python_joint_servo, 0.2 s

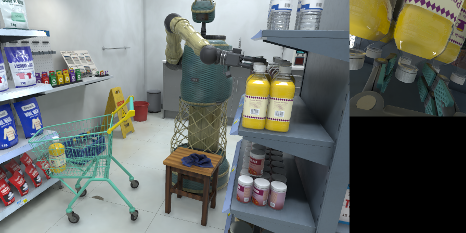R joints 125 -17 39 62 -104 48 64, 795 498 1105, -8 99 -13, -100 -8 -4, 55. Torso joints 489. Base. Camera 1943 591 1195, -88 -37 -29, -40 92 2
arm.servo_j([2.178, -0.291, 0.687, 1.078, -1.823, 0.842, 1.110])
arm.gripper.move(0.055)
torso.move(0.489)
base.move(0.000, 0.000, 0.000)

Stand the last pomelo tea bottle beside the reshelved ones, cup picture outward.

arm.servo_j([2.186, -0.277, 0.684, 1.095, -1.821, 0.850, 1.108])
